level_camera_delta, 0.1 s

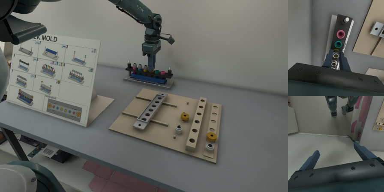R 61 -67 -117, 0 100 0, 8 0 100, 110. L 35 342 790, 0 100 0, -40 0 -92, 21. Base. Camera 425, 0 54 84, 100 0 0

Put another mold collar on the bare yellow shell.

R500500500 L500500500500500500489 B500500500
